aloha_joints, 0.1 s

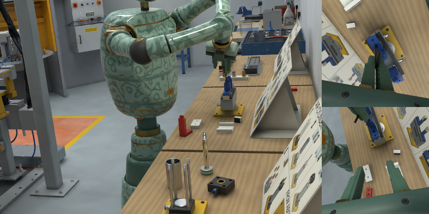R joints 91 44 -73 78 -97 117 85, 493 -193 258, -26 56 -79, 97 15 -21, 42. L joints 127 -2 -122 86 149 -78 151, 444 -33 204, 1 1 -100, -86 50 -1, 4. Torso joints 385. Base. Camera 1147 -1761 610, -49 82 -28, 87 49 -9
[2.211, -0.028, -2.124, 1.492, 2.598, -1.356, 2.641, 0.04, 1.595, 0.766, -1.281, 1.363, -1.700, 2.050, 1.489, 0.38, 0.385, 0.000, 0.000, 0.000]

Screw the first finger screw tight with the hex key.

[2.210, -0.037, -2.147, 1.501, 2.594, -1.322, 2.699, 0.00, 1.595, 0.766, -1.281, 1.362, -1.700, 2.050, 1.488, 0.38, 0.385, 0.000, 0.000, 0.000]
